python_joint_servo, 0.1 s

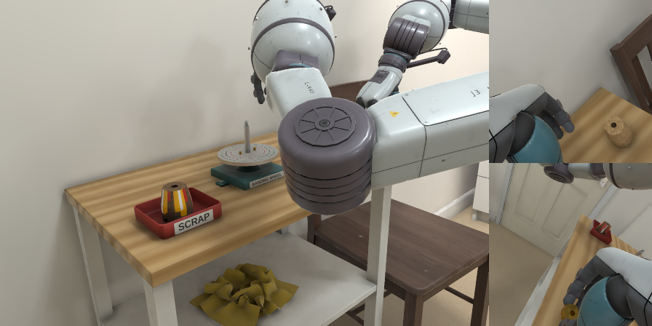R joints 139 48 -102 137 74 -48 32, 525 9 63, 1 1 -100, 43 90 1, 19, tips 22 39 153, 30 79 154, 6 78 154. L joints 109 37 -54 108 67 -85 25, 762 49 161, -1 0 -100, -80 60 1, 66, tips 21 -15 153, 30 -101 155, 5 -102 155. Torso joints 271. Camera 335 946 347, 47 -81 -34, -87 -49 -5
right.servo_j([2.427, 0.832, -1.788, 2.390, 1.295, -0.844, 0.561])
right.gripper.move(0.019)
right.move_thumb(0.022, 0.039, 0.153)
right.move_index(0.030, 0.079, 0.154)
right.move_middle(0.006, 0.078, 0.154)
left.servo_j([1.903, 0.643, -0.937, 1.890, 1.173, -1.489, 0.431])
left.gripper.move(0.066)
left.move_thumb(0.021, -0.015, 0.153)
left.move_index(0.030, -0.101, 0.155)
left.move_middle(0.005, -0.102, 0.155)
torso.move(0.271)

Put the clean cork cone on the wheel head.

right.servo_j([2.425, 0.833, -1.789, 2.390, 1.292, -0.842, 0.561])
right.gripper.move(0.004)
right.move_thumb(0.024, 0.052, 0.149)
right.move_index(0.029, 0.069, 0.151)
right.move_middle(0.006, 0.075, 0.153)
left.servo_j([1.893, 0.567, -0.978, 1.855, 1.195, -1.435, 0.327])
left.move_thumb(0.022, -0.015, 0.153)
left.move_index(0.030, -0.100, 0.155)
torso.move(0.272)
